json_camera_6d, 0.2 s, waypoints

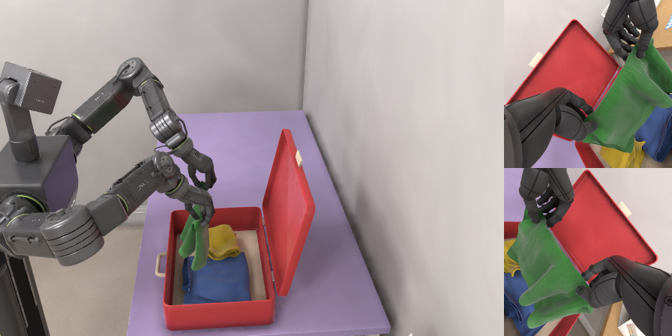R -137 134 1360, 2 88 47, 93 -18 30, 1, tips 21 36 103, 26 51 106, 4 48 105, -11 42 102, -23 44 92. L -144 55 1494, 1 84 55, -97 -13 23, 3, tips 16 -35 103, 21 -51 107, 2 -51 106, -11 -43 103, -23 -44 92. Base. Camera 1097, 0 -86 -51
{"right": {"position": [-0.137, 0.134, 1.360], "rotation": [-0.354, -0.434, 0.828, 0.935, -0.185, 0.303], "gripper": 0.001, "thumb": [0.021, 0.036, 0.103], "index": [0.026, 0.051, 0.106], "middle": [0.004, 0.048, 0.105], "ring": [-0.011, 0.042, 0.102], "little": [-0.023, 0.044, 0.092]}, "left": {"position": [-0.144, 0.055, 1.494], "rotation": [-0.261, 0.530, -0.806, -0.965, -0.133, 0.225], "gripper": 0.003, "thumb": [0.016, -0.035, 0.103], "index": [0.021, -0.051, 0.107], "middle": [0.002, -0.051, 0.106], "ring": [-0.011, -0.043, 0.103], "little": [-0.023, -0.044, 0.092]}, "base": [0.000, 0.000, 0.000]}

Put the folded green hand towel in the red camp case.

{"right": {"position": [-0.136, 0.133, 1.361], "rotation": [-0.355, -0.432, 0.829, 0.935, -0.185, 0.304], "gripper": 0.000, "thumb": [0.017, 0.061, 0.088], "index": [0.017, 0.032, 0.098], "middle": [0.004, 0.039, 0.101], "ring": [-0.011, 0.042, 0.102], "little": [-0.023, 0.044, 0.092]}, "left": {"position": [-0.144, 0.055, 1.494], "rotation": [-0.261, 0.531, -0.806, -0.965, -0.135, 0.224], "gripper": 0.000, "thumb": [0.017, -0.060, 0.089], "index": [0.016, -0.030, 0.097], "middle": [0.003, -0.040, 0.101], "ring": [-0.011, -0.043, 0.102], "little": [-0.023, -0.044, 0.092]}, "base": [0.000, -0.026, -0.001]}
